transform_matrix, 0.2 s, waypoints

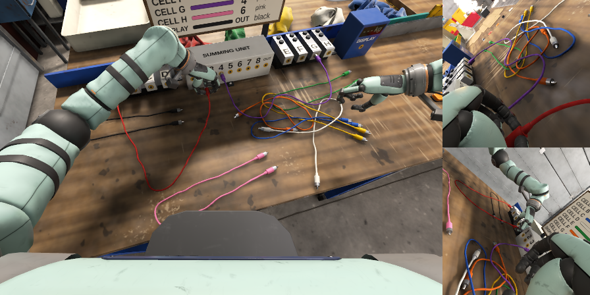R 430 -322 143, 9 28 -96, 28 91 30, 13, tips 14 21 90, 14 58 92, 5 36 62. L 545 43 65, -1 0 -100, -26 97 0, 2, tips 15 -28 90, 16 -48 92, 5 -37 53. Base. Head 0 57. Camera 111 -1 528, 46 0 -89, 0 -100 0
right matrix: -0.956 0.279 0.086 0.430 0.292 0.913 0.284 -0.322 0.001 0.296 -0.955 0.143; gripper: 0.013; thumb: 0.014 0.021 0.090; index: 0.014 0.058 0.092; middle: 0.005 0.036 0.062
left matrix: -0.965 -0.262 -0.007 0.545 -0.262 0.965 -0.001 0.043 0.007 0.001 -1.000 0.065; gripper: 0.002; thumb: 0.015 -0.028 0.090; index: 0.016 -0.048 0.092; middle: 0.005 -0.037 0.053
base: 0.000 0.000 0.000
head: 0.002 1.000

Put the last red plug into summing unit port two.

right matrix: -0.956 0.281 0.083 0.430 0.293 0.916 0.274 -0.322 0.001 0.286 -0.958 0.143; middle: 0.005 0.036 0.061
left matrix: -0.969 -0.248 0.000 0.551 -0.248 0.969 0.001 0.044 0.000 0.001 -1.000 0.061; gripper: 0.000; thumb: 0.017 -0.047 0.078; index: 0.020 -0.030 0.079; middle: 0.005 -0.037 0.054
head: 0.005 0.995
